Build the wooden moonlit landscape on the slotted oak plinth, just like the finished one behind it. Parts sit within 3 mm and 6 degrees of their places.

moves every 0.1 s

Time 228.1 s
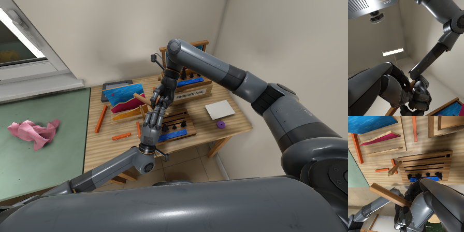C557 R481602325451511414513599505002t518532607i525557609m506545564r486543556e576574311 L488601322521484596491598518012t516468624i525439625m506441625r487460566e402607237 E496557

Lt503476493i499512497m500507496r500500497
Lt504472489i499515495m500512495
Lm500512494r500500497
Li499516494r500500497
Lr500500497
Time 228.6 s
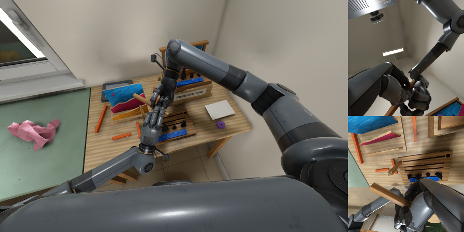C557 R481602325451511414513599505002t518532607i525557609m506545564r486543556e576574311 L488601322521484596491598518008t516465624i525440625m506441624r487460563e402607237 E496557

Lr500500497
Rt501506498i500493495
Rt500502499i500497498 Lr500499497
Rt500499500i500501500
Rt500499500
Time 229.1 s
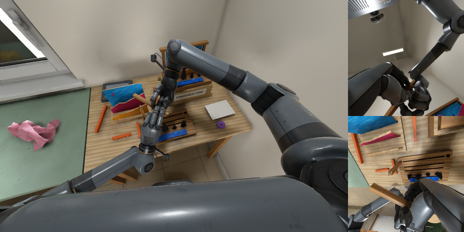C557 R481602325451511414513599505004t518531608i525558609m506545564r486543556e576574311 L488601322521484596491598518008t517465624i525440625m506441624r487459558e402607237 E496557

Rt500498500i500502500 Lr500499499
Rt500498500i500503500
Rt500494501i501508500m500500502r500499502
Rt500495500i501507500m500499505r500499505 Lr500499499
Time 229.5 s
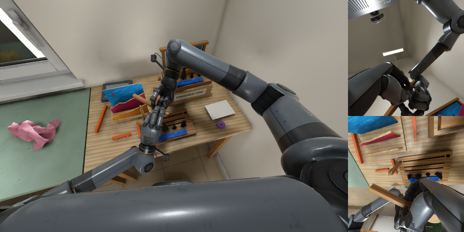C557 R481602325451511414513599505009t518528608i525561609m506545564r486543556e576574311 L488601322521484596491598518008t516465624i525440625m506441624r487458557e402607237 E496557

Rt500498500i500504500m500498507r500499505
Rt500501500m500499507r500499505
R501500502t500502500m500500506r500499505
R505499509r500499505
